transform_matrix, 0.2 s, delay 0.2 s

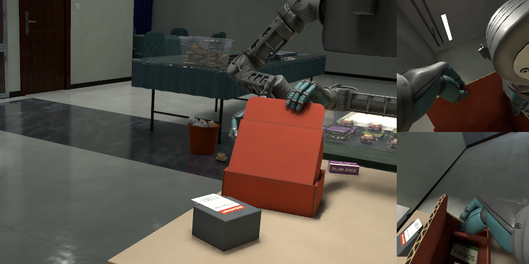R 544 -137 959, 66 45 -60, 36 -89 -27, 0, tips 16 42 123, 22 54 126, 5 56 124, -11 56 120. L 476 -25 1070, 85 -15 -50, -51 -5 -86, 0, tips 16 -43 123, 20 -56 125, 3 -51 125, -13 -49 122. Base. Camera 1759 680 1312, -76 -61 -23, -64 77 6
right matrix: 0.659 0.363 0.659 0.544 0.038 -0.891 0.453 -0.137 0.751 -0.273 -0.601 0.959; gripper: 0.000; thumb: 0.016 0.042 0.123; index: 0.022 0.054 0.126; middle: 0.005 0.056 0.124; ring: -0.011 0.056 0.120
left matrix: -0.104 -0.510 0.854 0.476 -0.988 -0.046 -0.148 -0.025 0.115 -0.859 -0.499 1.070; gripper: 0.000; thumb: 0.016 -0.043 0.123; index: 0.020 -0.056 0.125; middle: 0.003 -0.051 0.125; ring: -0.013 -0.049 0.122
base: 0.000 0.000 0.000

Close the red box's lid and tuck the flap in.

right matrix: 0.661 0.364 0.656 0.543 0.038 -0.889 0.456 -0.136 0.749 -0.277 -0.602 0.958; thumb: 0.022 0.073 0.106; index: 0.019 0.029 0.112; middle: 0.005 0.049 0.121; ring: -0.011 0.052 0.119
left matrix: -0.102 -0.510 0.854 0.496 -0.988 -0.046 -0.146 -0.015 0.113 -0.859 -0.499 1.069; thumb: 0.019 -0.075 0.105; index: 0.019 -0.033 0.115; middle: 0.005 -0.040 0.118; ring: -0.012 -0.042 0.119
